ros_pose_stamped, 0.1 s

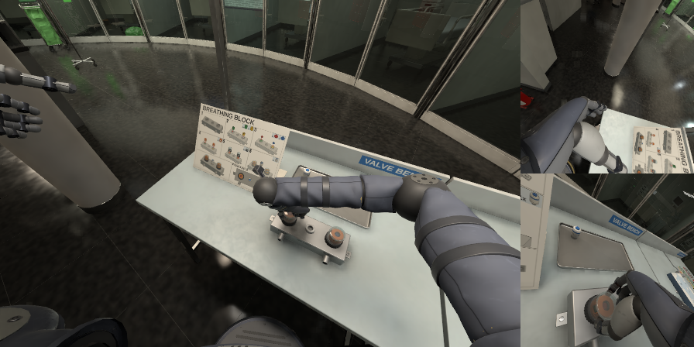R 487 -51 89, 0 1 -100, 51 -86 -1, 30, tips 14 15 124, 14 75 126, 7 45 63, -10 41 57, -22 41 52. L 393 410 508, 71 -27 -65, 6 -90 43, 96, tips 15 12 123, 21 -106 124, 4 -106 125, -13 -107 122, -28 -104 102. Base. Camera 129 10 661, 68 8 -73, 12 -99 0
right_pose: {position: {x: 0.4873, y: -0.0508, z: 0.0887}, orientation: {x: -0.965, y: -0.264, z: -0.004, w: 0.005}}
right_gripper: {position: 0.0302}
right_thumb: {thumb_x: 0.0141, thumb_y: 0.0149, thumb_z: 0.1243}
right_index: {index_x: 0.0145, index_y: 0.0752, index_z: 0.1256}
right_middle: {middle_x: 0.0067, middle_y: 0.0450, middle_z: 0.0628}
right_ring: {ring_x: -0.0103, ring_y: 0.0414, ring_z: 0.0568}
right_little: {little_x: -0.0217, little_y: 0.0411, little_z: 0.0517}
left_pose: {position: {x: 0.3926, y: 0.4095, z: 0.5085}, orientation: {x: 0.903, y: 0.110, z: 0.369, w: 0.192}}
left_gripper: {position: 0.0960}
left_thumb: {thumb_x: 0.0150, thumb_y: 0.0120, thumb_z: 0.1231}
left_index: {index_x: 0.0211, index_y: -0.1056, index_z: 0.1242}
left_middle: {middle_x: 0.0040, middle_y: -0.1062, middle_z: 0.1253}
left_ring: {ring_x: -0.0126, ring_y: -0.1069, ring_z: 0.1215}
left_little: {little_x: -0.0282, little_y: -0.1044, little_z: 0.1022}
base: {forward: 0.0000, left: 0.0000, turn_left: 0.000}

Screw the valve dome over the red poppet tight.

right_pose: {position: {x: 0.4872, y: -0.0497, z: 0.0886}, orientation: {x: -0.999, y: -0.032, z: 0.000, w: 0.005}}
right_gripper: {position: 0.0152}
right_thumb: {thumb_x: 0.0158, thumb_y: 0.0250, thumb_z: 0.1226}
right_index: {index_x: 0.0158, index_y: 0.0644, index_z: 0.1235}
right_middle: {middle_x: 0.0067, middle_y: 0.0451, middle_z: 0.0627}
right_ring: {ring_x: -0.0106, ring_y: 0.0417, ring_z: 0.0566}
right_little: {little_x: -0.0217, little_y: 0.0419, little_z: 0.0508}
left_pose: {position: {x: 0.3932, y: 0.4094, z: 0.5084}, orientation: {x: 0.903, y: 0.110, z: 0.369, w: 0.192}}
base: {forward: -0.0002, left: 0.0000, turn_left: 0.000}
